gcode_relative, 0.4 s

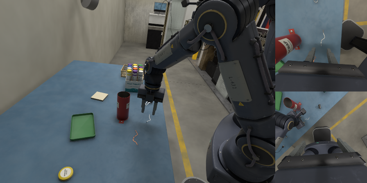R 378 -2 382, 0 0 -100, 0 -100 0, 110. L 454 162 79, 0 0 -100, -90 -43 0, 40. Camera 162 660 504, 51 -70 -50, -77 -63 9

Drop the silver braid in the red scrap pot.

T2 G91 G1 X3.2 Y-7.3 Z-21.8 A0.1 B0.4 C-1.6 S39.7
